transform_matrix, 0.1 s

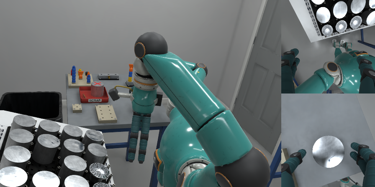R 260 -551 958, 0 -34 -94, -100 -3 1, 102, tips 0 -60 146, 12 59 146, -12 59 147. L 262 264 1245, 0 0 -100, 0 -100 0, 126, tips 0 75 145, 12 -74 147, -12 -74 147. Base. Camera 276 811 1630, -1 -90 -43, -99 -5 12
right matrix: 0.031 -1.000 -0.001 0.260 -0.938 -0.029 -0.345 -0.551 0.345 0.011 -0.939 0.958; gripper: 0.102; thumb: 0.000 -0.060 0.146; index: 0.012 0.059 0.146; middle: -0.012 0.059 0.147
left matrix: 1.000 0.000 0.001 0.262 0.000 -1.000 0.001 0.264 0.001 -0.001 -1.000 1.245; gripper: 0.126; thumb: 0.000 0.075 0.145; index: 0.012 -0.074 0.147; middle: -0.012 -0.074 0.147
base: 0.000 0.000 0.000

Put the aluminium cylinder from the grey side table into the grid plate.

right matrix: 0.032 -0.999 0.001 0.262 -0.938 -0.030 -0.345 -0.551 0.345 0.010 -0.939 0.939; index: 0.012 0.059 0.147
